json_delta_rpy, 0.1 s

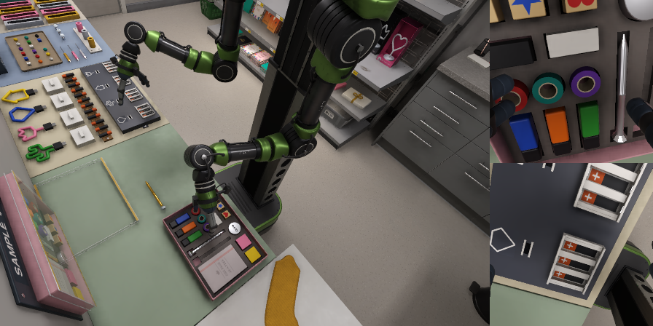R 422 -360 958, 0 0 -100, -87 -50 0, 126, tips 0 -75 146, 12 74 147, -12 74 147. L 417 258 904, 8 15 -99, 12 98 16, 94, tips 0 56 145, 12 -55 146, -12 -55 146. Base. Camera 612 554 1730, -43 -41 -80, -83 54 16

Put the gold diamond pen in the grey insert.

{"left": {"position": {"x": -0.5, "y": -0.2, "z": -2.3}, "rotation": {"roll": 0.1, "pitch": -0.2, "yaw": 0.1}}}
